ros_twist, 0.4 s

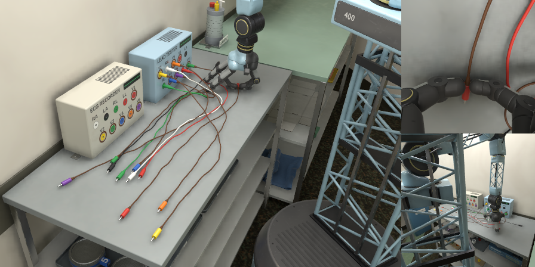R 194 -493 2, -1 -13 -99, 88 -47 5, 5, tips 0 -16 156, 30 121 161, 0 12 158, -30 123 158. Base. Camera 1052 678 790, -42 -70 -57, -87 49 4

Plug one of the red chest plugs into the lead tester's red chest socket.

twist: {linear: {x: -0.001, y: 0.000, z: -0.001}, angular: {x: 0.00, y: 0.00, z: 0.00}}
gripper: {position: 0.000}
thumb: {thumb_x: 0.000, thumb_y: 0.023, thumb_z: -0.016}
index: {index_x: 0.000, index_y: -0.026, index_z: 0.021}
middle: {middle_x: 0.000, middle_y: -0.032, middle_z: -0.030}
ring: {ring_x: 0.000, ring_y: -0.020, ring_z: 0.015}
cmd_vel: {linear: {x: 0.000, y: 0.000}, angular: {z: 0.000}}
